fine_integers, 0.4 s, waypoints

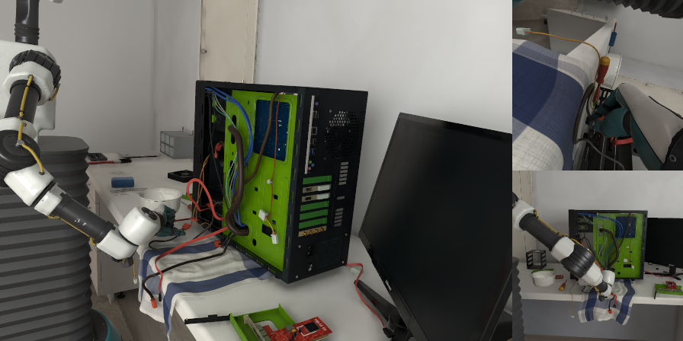R 358 -418 765, 88 18 -45, -15 98 9, 0, tips 14 39 126, 16 53 126, 6 44 64, -10 42 57, -22 42 52. Camera -17 -1414 1188, 52 83 -21, 85 -52 6
35787,-41831,76515,-993,20372,1941,0,1421,3865,12554,1632,5276,12595,639,4401,6389,-960,4187,5682,-2189,4207,5182

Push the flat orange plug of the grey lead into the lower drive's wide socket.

35221,-41754,75621,-935,19139,1328,0,1576,5237,12103,1819,4026,12123,638,4447,6328,-1061,4257,5585,-2164,4224,5142
